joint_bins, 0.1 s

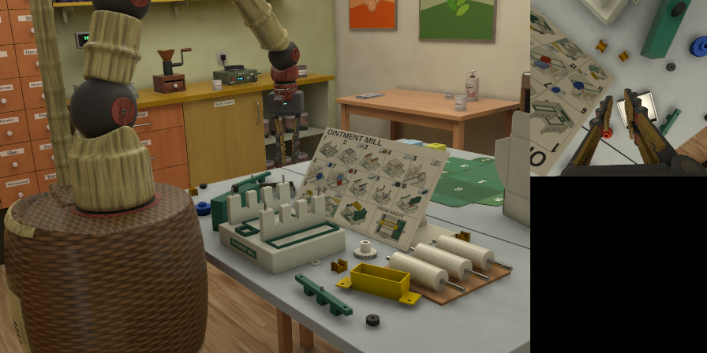R joints -22 19 30 88 0 43 -26, 570 222 853, -1 -1 -100, -76 66 0, 22. Torso joints 150. Base. Camera -219 -1152 1254, 44 85 -28, 88 -47 -6

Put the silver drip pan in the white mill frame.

124 140 126 117 127 131 122 43 128 128 128 128
